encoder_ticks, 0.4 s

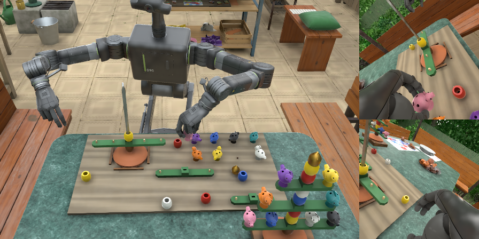R joints 95 62 -61 88 99 -67 -3, 595 -293 184, 6 24 -97, 85 50 17, 45, tips 15 17 124, 24 76 125, 6 77 125, -10 40 66, -22 39 60. L joints 110 55 -84 95 110 -68 -24, 545 207 149, 0 0 -100, -46 89 0, 30, tips 15 -25 124, 24 -70 125, 6 -70 125, -10 -42 56, -22 -42 51. Torso joints 155. Base. Camera 1520 296 999, -77 -10 -63, -14 99 2
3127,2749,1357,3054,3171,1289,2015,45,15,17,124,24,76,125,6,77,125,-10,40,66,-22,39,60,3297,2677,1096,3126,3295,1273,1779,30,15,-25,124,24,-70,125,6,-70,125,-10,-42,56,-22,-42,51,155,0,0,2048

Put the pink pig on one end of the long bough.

3127,2750,1357,3056,3171,1290,2015,45,15,17,124,24,76,125,6,77,125,-10,40,66,-21,39,60,3299,2514,1121,3035,3338,1235,1708,15,17,-46,118,23,-60,123,6,-61,121,-11,-42,56,-21,-41,51,155,0,0,2048
